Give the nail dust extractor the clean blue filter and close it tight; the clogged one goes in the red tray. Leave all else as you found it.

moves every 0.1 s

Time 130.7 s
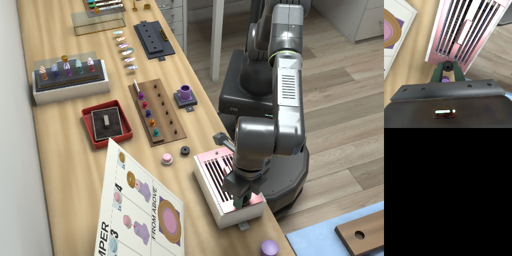C548 R532715383500600500575500566025e557627468

R500500501499553500500
R500500501500553500500
R500500501500552499500
R500500501500552499500
R500500501500552499500
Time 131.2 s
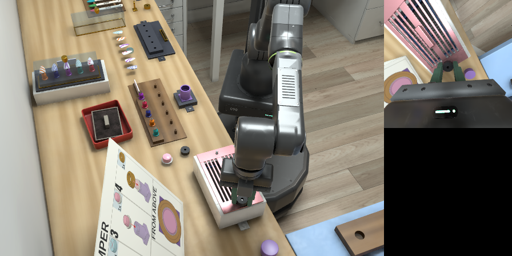C548 R532715383500600500597500474025e557627468

R501500501500552499500
R501500501500552499500
R501500501500552499500
R501500501499553499500
R501500501499553499500
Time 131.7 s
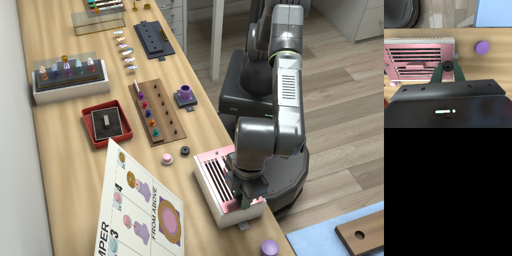C548 R532715383500600500532500405025e557627468

R501500501499551499500
R501500501499548499500
R501500501499543499500
R501500501500537500500
R500500501500532500500
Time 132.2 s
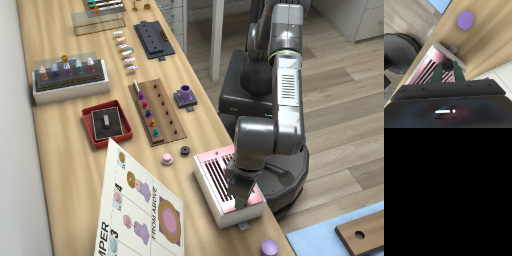C548 R532716383500600500452500412025e557627468

R500500501500527499500
R500500501500524499500
R500500501500520500500
R500500501500516500500
R500500501500509500500
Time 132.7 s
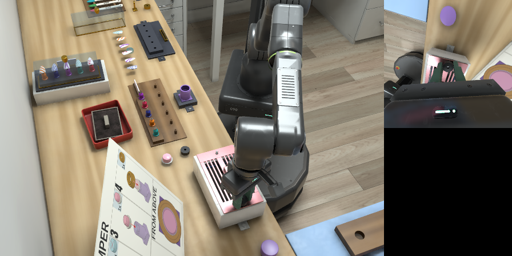C548 R532716383501600500422500437026e557627468

R500500501500504500500
hold
hold
R500500501500501500514
hold
hold
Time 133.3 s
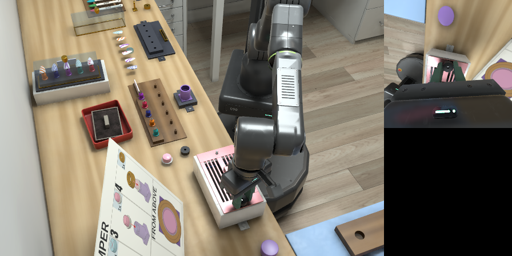C548 R532716383501600500421500439029e557627468

hold
hold
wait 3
R500490501
R500482501
R499483503499496500500
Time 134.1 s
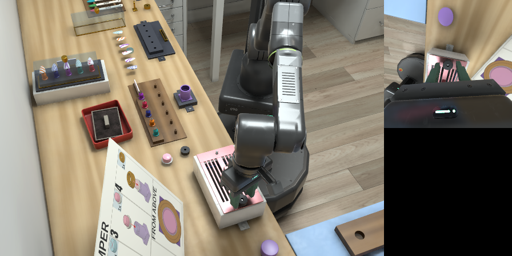C548 R532712383501600500420500440039e557627469

R496488507500490500500
R489493517500483500500
R481496527500476500500
R475497535500469500500
R472499540500466501500
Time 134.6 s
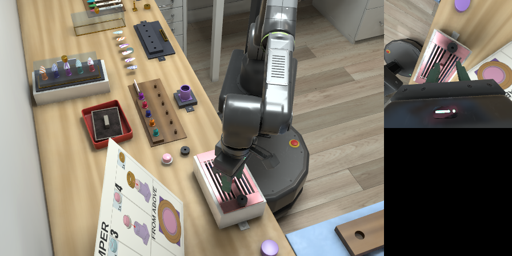C548 R525709394501600500448500415039e554621477

R471500543500465501500
R471499544500464500500
R470499543500464500500
R470500543500465500500
R471501543500465501500
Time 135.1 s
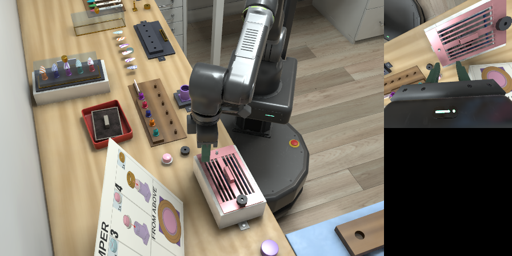C548 R509709417501600499511499401039e549613493

R472503541501464501500
R476509535501464501500
R482516527500464500500
R490523516500467500500
R496527507500471501500
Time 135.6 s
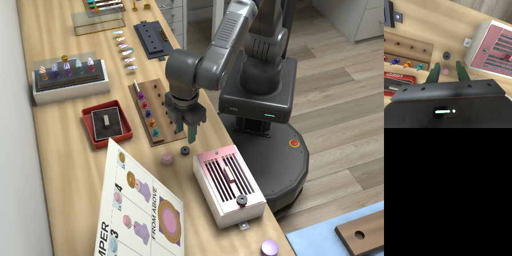C548 R498716434501600499570499428039e546611499

R500523502501478501500
R501515501500486501500
R501508501500493500500
hold
hold
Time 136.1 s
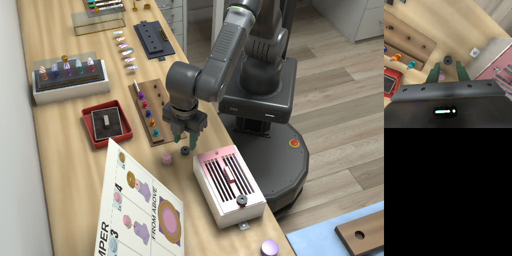C548 R497724434501600500585499447039e544613495

hold
hold
hold
R501499500
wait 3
R501502501500497500500
R501506501500493500500
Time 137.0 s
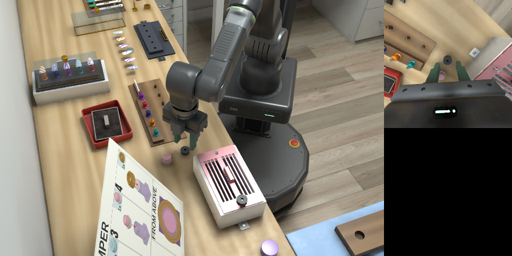C548 R498724434501600500585499448039e544613495

R500510501500490501500
R500513501500487501500
R501514501500486500500
R501513502500487500500
R500510501500490501500
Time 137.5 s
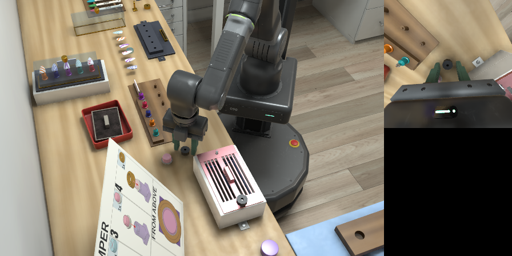C548 R498731434500600500595500469039e543615492

R500506501500493501500
hold
hold
hold
R501500501500500500460
hold
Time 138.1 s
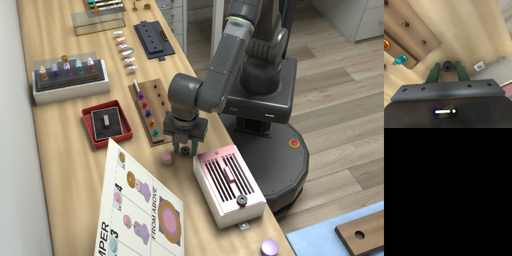C548 R498733434499600500597501475039e542615491

hold
hold
hold
hold
R500494501
R500486501
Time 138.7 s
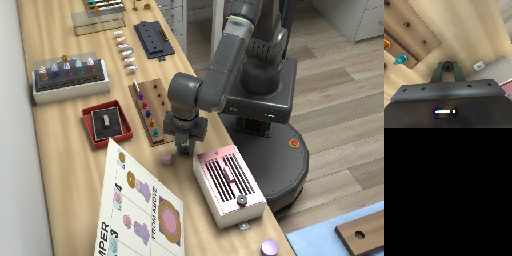C548 R498731434499600500597501475025e543615491

R500479500500495500500
R501475500500487500500
R501470501500478500500
R502465501500470500500
R504465498500466500500
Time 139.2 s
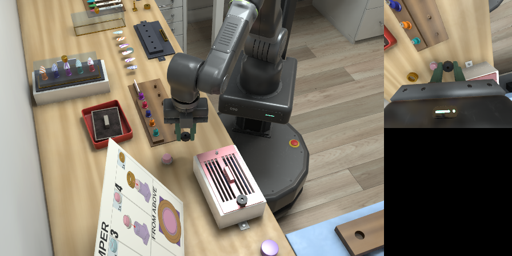C548 R498715434500600500599500512025e546611498

R509471495500465500500
R516479491501464500500
R522487487501464500500
R525493485500464500500
R527494484500464500500
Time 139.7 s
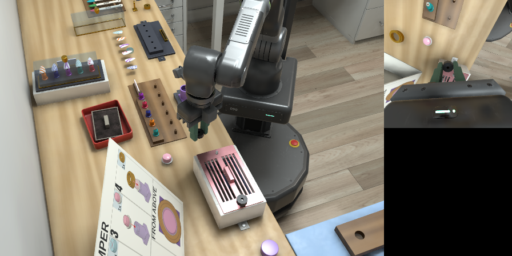C548 R508707428499600500569500572025e550610500

R526495484500466500500
R524496486500468500500
R520496489500474499500
R514497492500482499500
R508498496499489500500
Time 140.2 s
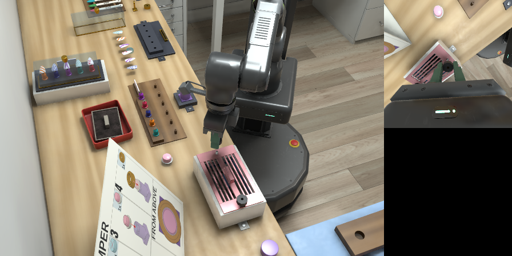C548 R518705421500600500528500596025e554610498

R504499499
hold
hold
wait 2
R499509501
R499518501501500500500
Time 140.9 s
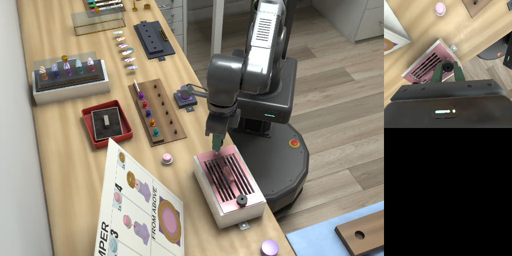C548 R519708421500600500527500596025e554611498

R499519501
R499515500
R500511501
R500508501
R500507501
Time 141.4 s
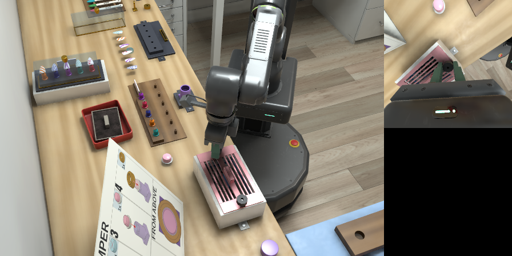C548 R518715420500600501527500596025e553612494

hold
hold
R500500501500522500500
R500500501500545500500
R500501501500553500500
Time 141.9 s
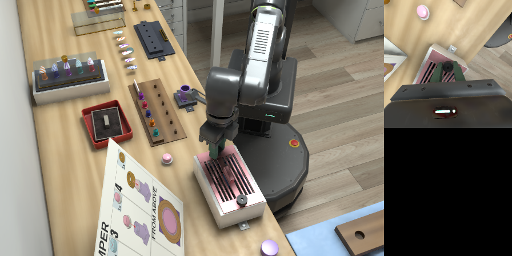C548 R518715420500600501564500577025e553612494

R500501501500554500500
R500501501500554500500
R500501501500554500500
R500501501500554500500
R499501501500554500500
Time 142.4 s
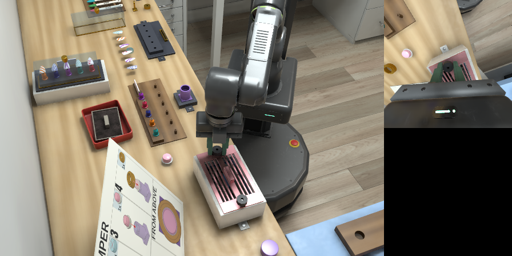C548 R519715420501600501599500488025e553612494

R499501501500554501500
R499501501500554501500
R500501501500554501500
R500501501500554501500
R499501501500554501500
